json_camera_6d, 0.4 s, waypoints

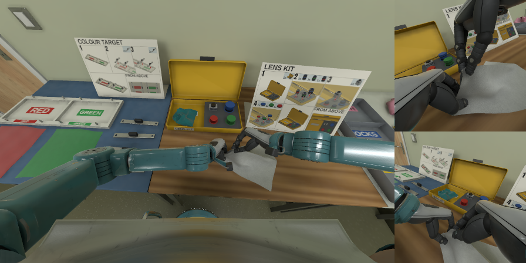R 147 64 497, -50 58 64, -14 -78 60, 0, tips 15 39 125, 21 52 126, 4 52 124. L 115 107 563, 41 60 69, -23 80 -56, 0, tips 16 -40 123, 21 -55 124, 4 -57 124. Base. Head 0 55. Camera 556, 0 -57 -82
{"right": {"position": [0.147, 0.064, 0.497], "rotation": [-0.854, -0.214, -0.474, -0.138, -0.785, 0.604], "gripper": 0.000, "thumb": [0.015, 0.039, 0.125], "index": [0.021, 0.052, 0.126], "middle": [0.004, 0.052, 0.124]}, "left": {"position": [0.115, 0.107, 0.563], "rotation": [0.882, -0.070, -0.466, -0.233, 0.795, -0.560], "gripper": 0.000, "thumb": [0.016, -0.040, 0.123], "index": [0.021, -0.055, 0.124], "middle": [0.004, -0.057, 0.124]}, "base": [0.000, 0.000, 0.000], "head": [-0.001, 0.960]}

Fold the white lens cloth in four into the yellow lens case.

{"right": {"position": [0.147, 0.060, 0.492], "rotation": [-0.844, -0.217, -0.490, -0.148, -0.785, 0.601], "gripper": 0.000, "thumb": [0.016, 0.050, 0.122], "index": [0.020, 0.044, 0.123], "middle": [0.004, 0.052, 0.124]}, "left": {"position": [0.113, 0.104, 0.558], "rotation": [0.878, -0.061, -0.474, -0.250, 0.787, -0.564], "gripper": 0.000, "thumb": [0.016, -0.043, 0.122], "index": [0.021, -0.052, 0.123], "middle": [0.004, -0.056, 0.124]}, "base": [0.000, 0.000, -0.001], "head": [0.000, 0.960]}
